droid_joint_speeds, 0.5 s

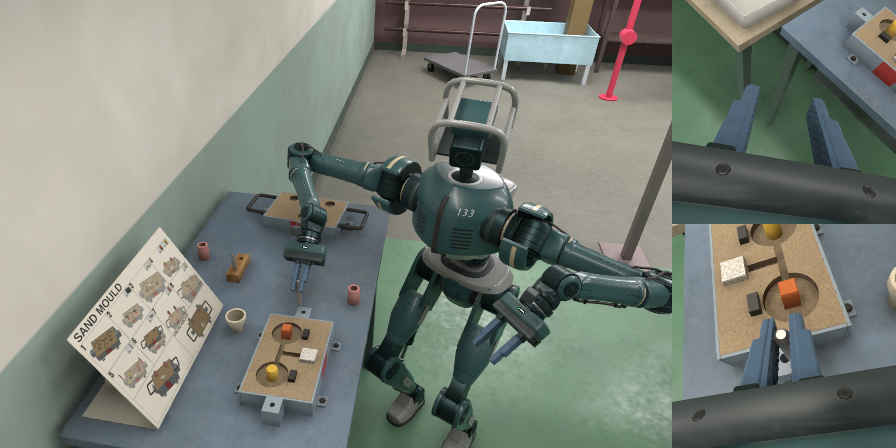R joints 111 71 -113 127 -123 39 47, 501 -209 136, 72 36 -60, 45 -89 -1, 11. L joints 138 90 -117 126 -93 54 18, 464 314 236, 76 -32 -57, -39 -92 0, 42. Torso joints 332. Base. Camera 1255 572 1067, -63 -54 -56, -65 76 1

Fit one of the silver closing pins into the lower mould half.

[-0.04, -0.06, 0.02, 0.00, -0.08, 0.02, 0.10, 1.00, 0.00, 0.00, 0.00, 0.00, 0.00, 0.00, 0.00, 0.62, 0.000, 0.000, 0.000, 0.000]
